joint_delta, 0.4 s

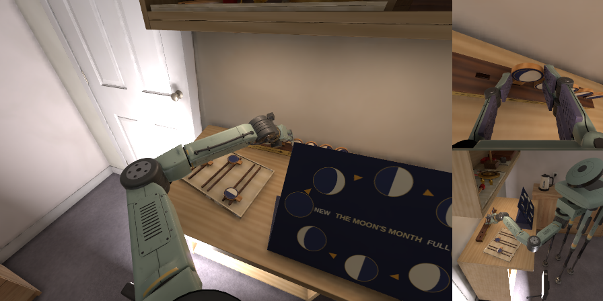R joints -21 87 83 103 -62 -47 110, 767 -427 80, 44 -71 -56, -50 -71 50, 48. Torso joints 598. Base. Camera 239 -23 509, 75 -21 -63, -26 -96 0

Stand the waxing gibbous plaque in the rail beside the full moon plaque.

R498492507499505508506491
